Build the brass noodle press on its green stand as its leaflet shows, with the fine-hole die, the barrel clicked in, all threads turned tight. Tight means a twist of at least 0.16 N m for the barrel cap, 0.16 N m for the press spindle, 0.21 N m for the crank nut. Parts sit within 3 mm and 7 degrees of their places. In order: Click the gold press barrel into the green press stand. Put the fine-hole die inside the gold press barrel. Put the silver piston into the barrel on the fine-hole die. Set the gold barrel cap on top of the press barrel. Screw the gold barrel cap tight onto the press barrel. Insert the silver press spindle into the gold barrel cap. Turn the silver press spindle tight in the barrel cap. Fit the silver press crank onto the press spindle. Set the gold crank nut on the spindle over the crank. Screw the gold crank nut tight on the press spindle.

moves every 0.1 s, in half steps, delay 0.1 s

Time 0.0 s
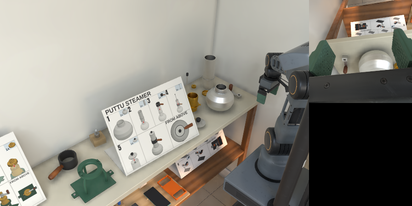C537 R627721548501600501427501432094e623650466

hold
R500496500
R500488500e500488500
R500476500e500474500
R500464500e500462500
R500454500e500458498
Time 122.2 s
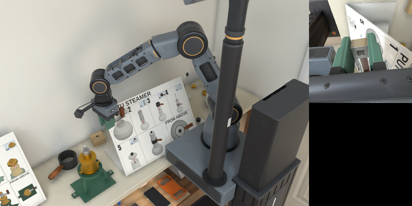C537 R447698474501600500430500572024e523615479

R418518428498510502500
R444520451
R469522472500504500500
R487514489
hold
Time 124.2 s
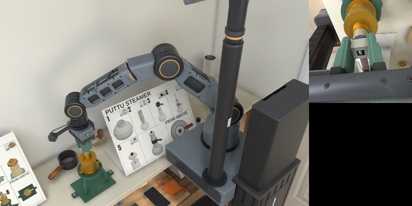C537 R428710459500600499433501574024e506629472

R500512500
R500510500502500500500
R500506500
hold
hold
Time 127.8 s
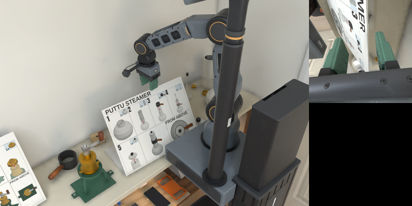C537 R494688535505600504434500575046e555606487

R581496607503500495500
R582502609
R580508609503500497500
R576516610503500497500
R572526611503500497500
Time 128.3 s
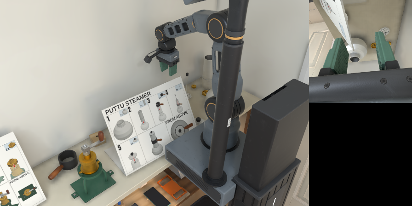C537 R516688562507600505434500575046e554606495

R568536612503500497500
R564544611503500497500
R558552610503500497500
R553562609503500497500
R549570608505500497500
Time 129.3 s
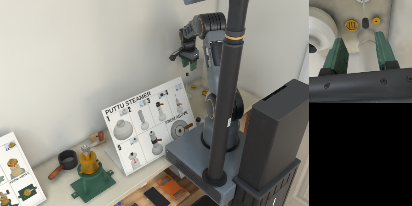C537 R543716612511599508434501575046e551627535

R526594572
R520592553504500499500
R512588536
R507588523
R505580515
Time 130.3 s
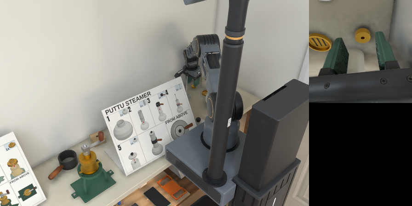C537 R551753631512599510434500575046e552657556

hold
R502508502
R505518505500502500500
R506530507
R503534505
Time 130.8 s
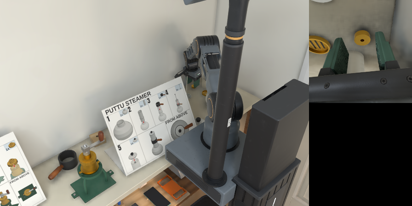C537 R551755631512599510435500576046e552658556

R500528502
R500518502
R500510500
hold
hold
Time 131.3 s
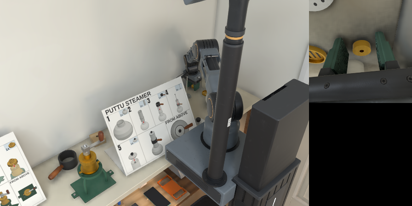C537 R551761632512599510435500576046e552663558

R500500500500500500460
R500500500500500500460
R500500500500500500460
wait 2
R500500500500500500462
hold
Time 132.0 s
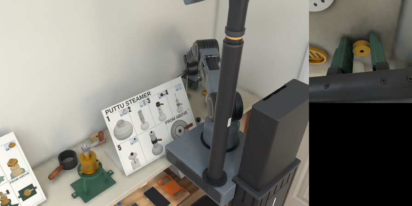C537 R551761632512599510435500576027e552663558

hold
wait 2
R500486500
R500468500
R500436500
R500412500
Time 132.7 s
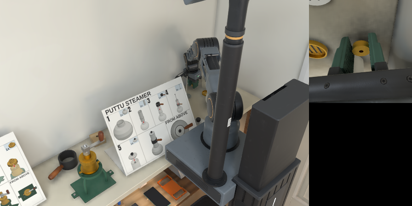C537 R551754632512599510435500576026e552659556

R498394498500496500500
R494392491500492500500
R485392477498480500500
R475396461498468500500
R464406439500450500500
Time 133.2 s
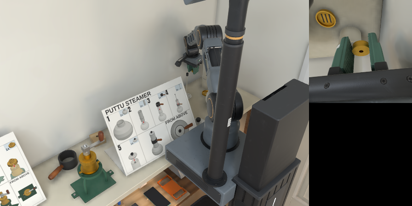C537 R548727627510599512425500566026e552639547

R453418420500436500500
R444434404498424500500
R437444395498418500500
R437452391500414500500
R437452391500414500500
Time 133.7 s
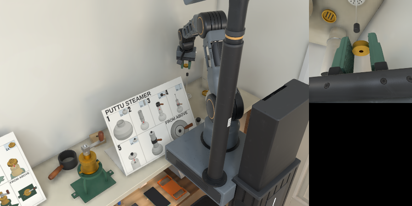C537 R535711606502599516401500513026e550622529

R437454391498414500500
R437452391498414500500
R438452391498412500500
R438452389498412500500
R436454389498412500500
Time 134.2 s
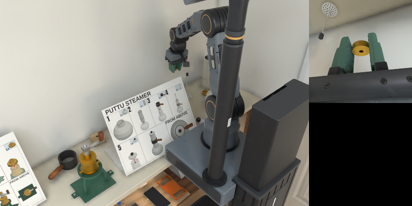C537 R519699578491599513420501440026e551609506

R436454389498412500500
R434458390498412500500
R432462390498410500500
R428470389498408500500
R426476390498406500500
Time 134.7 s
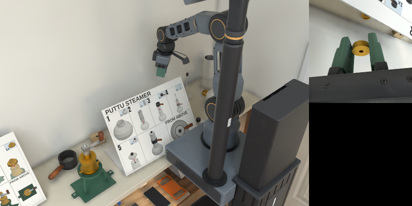C537 R501688550485599503486501401026e556606489

R424482390498404502500
R420488391498402502500
R419498393496402501500
R417506394498402500500
R414512399498402500500
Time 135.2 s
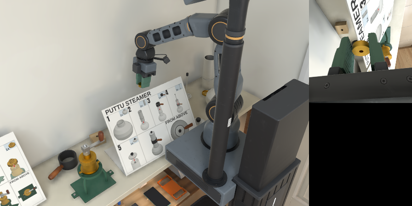C537 R480685522489599490566500425026e555606486

R414516399498402500500
R412522401498402500500
R412524403498402502500
R412524403498402502500
R412524403498402500500
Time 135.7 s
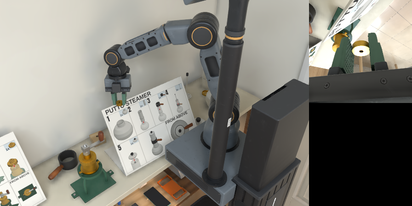C537 R458689497501599485600499503026e537609488

R411526403498402500500
R411528405498402500500
R411528405498402502500
R413528407498404502500
R421530415498414500500
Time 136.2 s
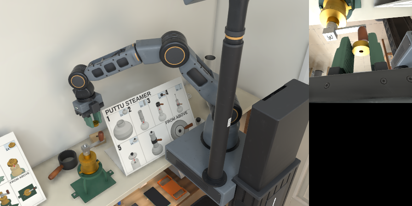C537 R432696471513599492555499584026e508626479

R435530431498428500500
R455530455498452500500
R474526475498472502500
R490516490
hold
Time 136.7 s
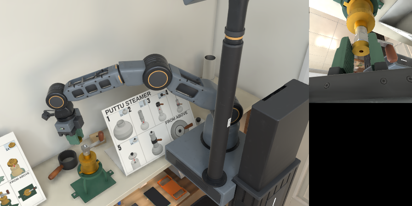C537 R422702461516599497519500598026e497639473

hold
hold
R502500500
R508502498
R512502497
R512502497
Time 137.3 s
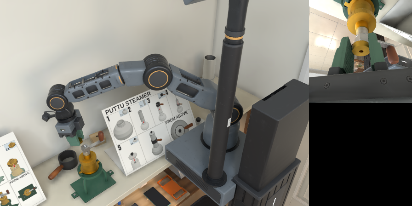C537 R423702460515599497519500598026e498638473

R512502497
R512502497
R512502499
R512502499
R512504497
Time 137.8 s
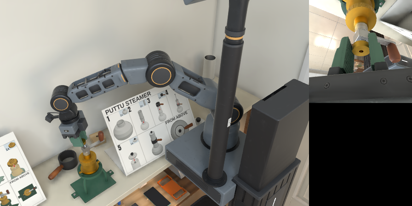C537 R426703460515599497519500598026e500636473

R510504498
R506508499
R502510500
R502512500
R500510500
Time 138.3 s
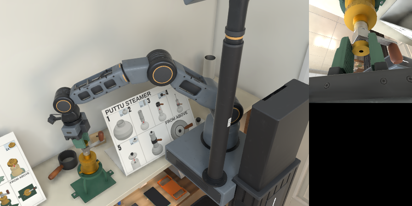C537 R427705459515599497519500598026e501634473

hold
hold
R500504502502544500500
R503504503502590500500
R503504505502612498500
R503502505502614498500
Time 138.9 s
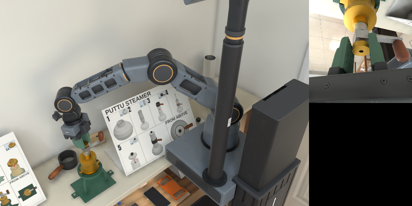C537 R428705460513599493547500588026e501633474

R505502503502614498500
R505502503502614500500
R506502501502614498500
R506502501502614498500
R506502499502612498500
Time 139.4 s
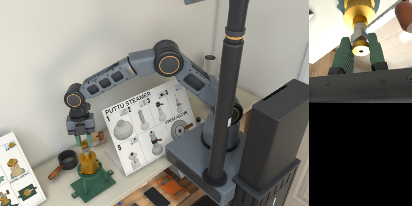C537 R429705460500599484600500505026e507627476

R506502499502612498500
R505502497502614498500
R503504497500614498500
R503504495500612498500
R503504495500612498500
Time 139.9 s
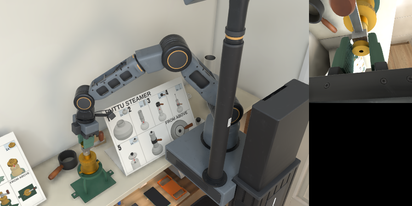C537 R430705460487599491557501418026e513622475

R501504496500614498500
R501504496500614498500
R499504496500614498500
R499504496500606498500
R500504498500568498500
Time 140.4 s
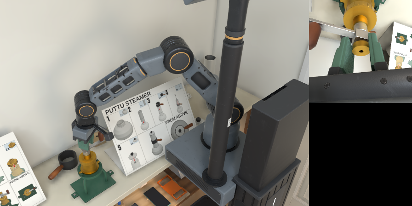C537 R430705459485599507460500408026e513622471

hold
R500504500500504498500
hold
hold
R500500500500500500500
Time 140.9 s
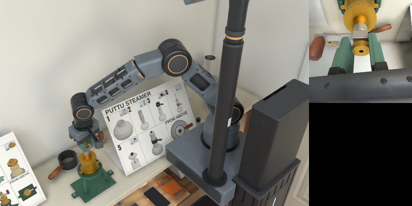C537 R430705458488599511434500425026e512624470

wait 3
R500500500500500500513
hold
R500502502500500498500
hold
hold
R500500500
hold
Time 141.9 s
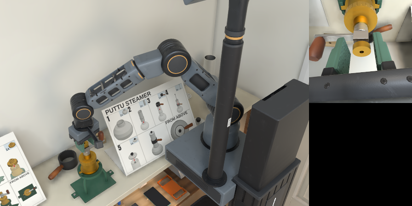C537 R430706458489599510434501425039e511624470

R497502503490498490500
R493502506481496478500
R493502506485464477500
R497502503493420489500
R502500500498394498500
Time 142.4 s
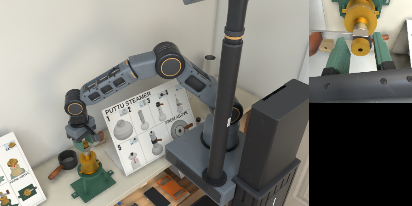C537 R429706459500600500449501414039e507627472

R502500500498388500500
R500500500498388500500
R500500500500386500500
R500498500500388500500
R500500500498386500500
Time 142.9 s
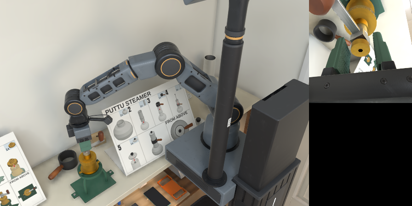C537 R429706459501600500545500411039e507627472

R500500500498386500500
R500500502498386500500
R500500500500388502500
R500500500500388502500
R500500500498386500500
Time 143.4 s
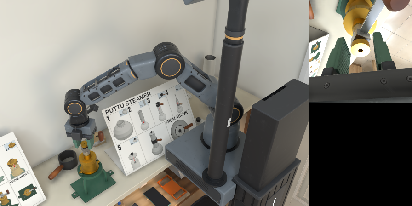C537 R429706459500600500600500492039e507628472

R500500500498386500500
R500500502498386500500
R500498500500388500500
R500500500500388500500
R500500500498390500461
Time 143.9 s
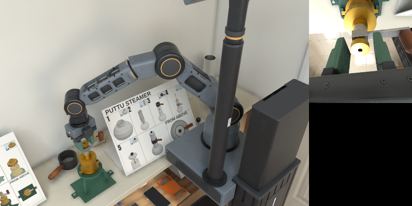C537 R429706459501600500551499586039e507628472

R500500500498422500500
hold
R500500500500494500500
hold
hold
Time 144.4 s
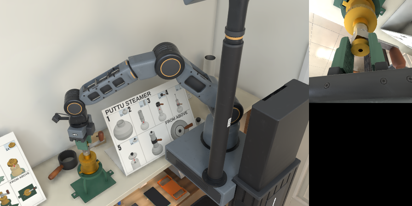C537 R429706459501600500519500598027e507628472

R500500500500504500500
R500500500500538500500
R500500500502584500500
R500500500502614500500
R500500500502620500500
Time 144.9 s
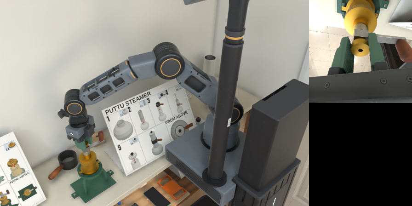C537 R429706459501600500555500584026e507628472

R500500500502622500500
R500500500502622500500
R500502500502622498500
R500502500502620498500
R500502500502620498500
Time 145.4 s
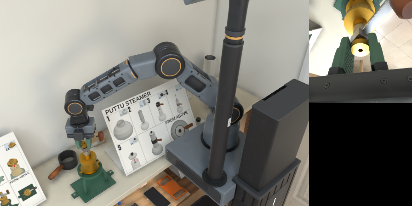C537 R429706459500600499599500490026e507627473

R500502500502622498500
R500502500502622498500
R500502500502620498500
R500502500500620498500
R500502500500622500500
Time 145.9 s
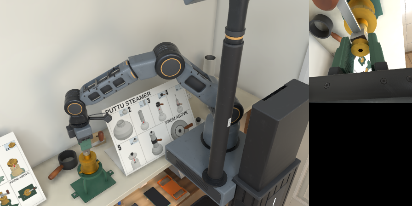C537 R429706459500600500538500407026e507628472

R500502500502622500500
R500502500502622498500
R500502500500622498500
R500502500502622500500
R500502502502620500500
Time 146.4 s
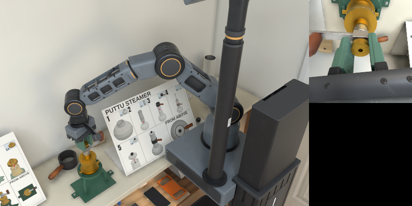C537 R429706459500600500435500424026e507628472

R500502502502620500500
R500502502502620498500
R500502502502622498500
R500502502502622498500
R500502502502622500500
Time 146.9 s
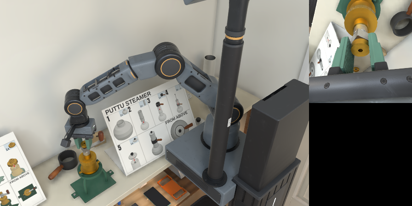C537 R429707459500600500406500533026e507628473

R500502500502622500500
R500502500502618498500
R502502502502582498500
R502502502500536500500
hold
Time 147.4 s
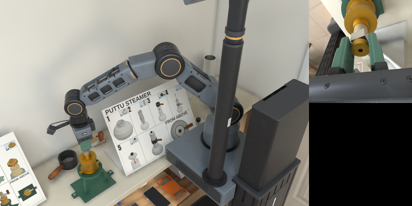C537 R429707459500600500457500590026e507628472

hold
R500500500500500500500
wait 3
R500500500500500500513
hold
R500502502500498500500
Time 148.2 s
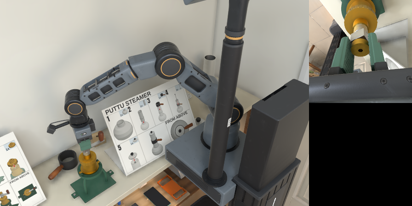C537 R429707459500600500459500591026e507628472

hold
R500500500500498498500
R500498500500468500500
R500498500500422500500
R500498500500388500500
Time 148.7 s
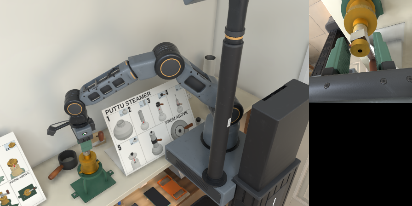C537 R429707459500600500445500583039e507628473

R500500498498378500500
R500500500498378500500
R500500500498378500500
R500500500498376500500
R500500500498376500500
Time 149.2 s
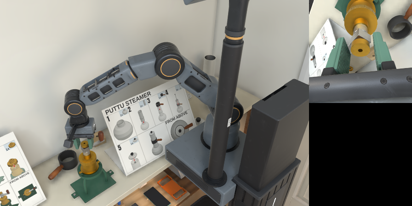C537 R429707459501600500401501490039e507628472

R500500502498378500500
R500498502500378500500
R500500500500376500500
R500500498498376500500
R500500500498376500500
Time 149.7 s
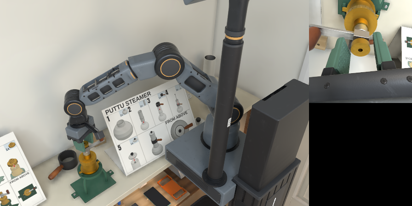C537 R429707459501600500475500403039e507628472

R500500502498376500500
R500500500498376500500
R500500500498378500500
R500500500498378500500
R502500500500378500500
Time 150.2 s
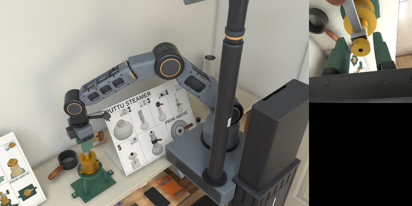C537 R429707459501600500568499427039e507628472

R500500500500376502500
R500498500498376500500
R500498502498378500500
R500500502498378500500
R500500500498376500500
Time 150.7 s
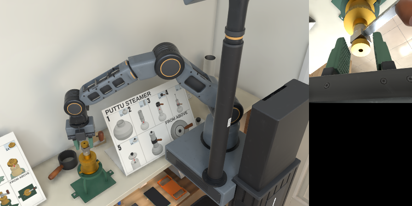C537 R429707459501600500596499528039e507628472

R500500500498376500500
R500500500498376500500
R500500500498378502461
R500500500500408502500
R502500500500456500500
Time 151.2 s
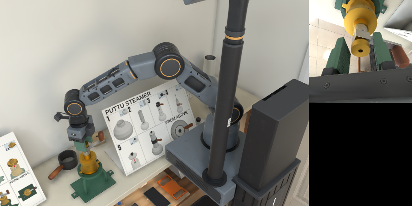C537 R429707459500600500519500598039e507628472

hold
hold
hold
hold
R500500500500530500500
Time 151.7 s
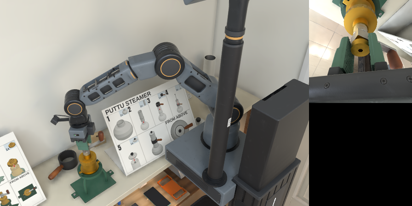C537 R429707459501600500509500600026e507628472

R500500500500578500500
R500500500502612500500
R500500500502622500500
R500500500502624500500
R500500500502622500500
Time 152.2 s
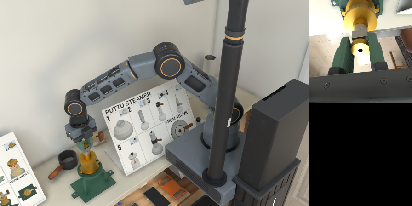C537 R429707459500600499584500554026e507628472

R500500500502622498500
R500500500502622498500
R500500500502624498500
R500500500502624498500
R500500500502624498500
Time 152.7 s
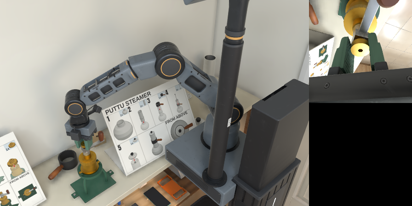C537 R429707459500600500586500449026e507628472

R500500500502624498500
R500500500502622498500
R500500500502622500500
R500500500500624500500
R500500500500624500500
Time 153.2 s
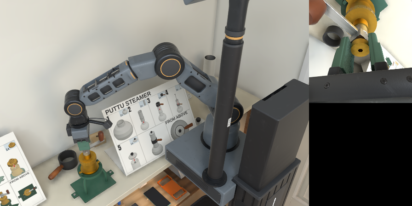C537 R429707459500600500504500400026e507628472

R500500500502624500500
R500500500502624500500
R500500500502624500500
R500500500502624500500
R500500500502622498500
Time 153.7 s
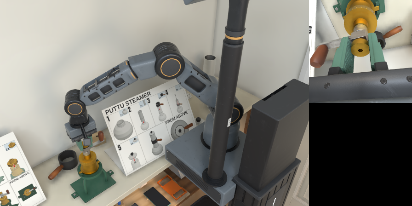C537 R429707459500600500412500452026e507628472

R500502500502622498500
R500502500502622498500
R500502500502624500500
R500502500502624500500
R500502500502622498500
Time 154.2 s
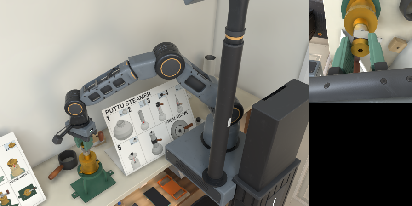C537 R429707459500600500425500566026e507628472

R500502500502592498500
R500500500500546500500
hold
hold
R500500500500500500513
